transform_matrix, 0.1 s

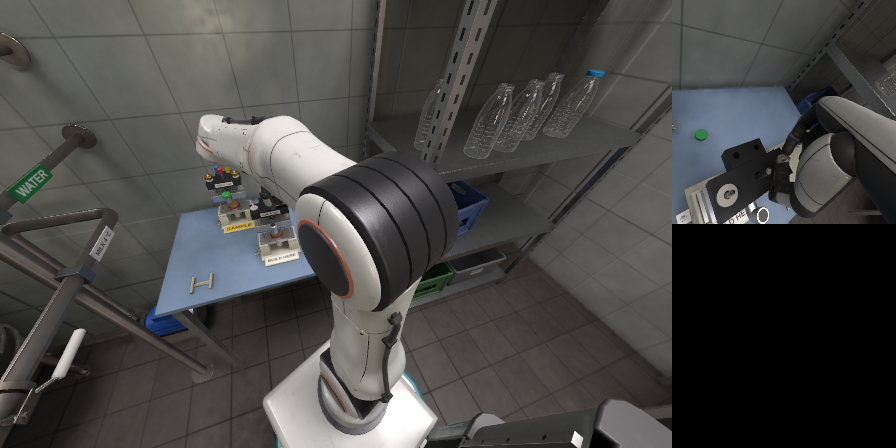R 539 -132 1005, 0 0 -100, 23 -97 0, 6, tips 24 47 154, 26 84 156, 9 63 92, -14 59 82, -31 58 74. Base. Camera 3 103 1461, 54 -46 -70, -65 -76 0
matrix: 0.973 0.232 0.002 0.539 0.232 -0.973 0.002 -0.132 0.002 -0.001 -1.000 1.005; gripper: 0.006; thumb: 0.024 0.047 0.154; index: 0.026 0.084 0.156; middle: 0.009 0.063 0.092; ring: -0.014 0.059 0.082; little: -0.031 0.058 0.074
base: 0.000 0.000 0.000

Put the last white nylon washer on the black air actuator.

gripper: 0.002; thumb: 0.025 0.049 0.153; index: 0.026 0.082 0.155; ring: -0.015 0.060 0.082; little: -0.030 0.058 0.074
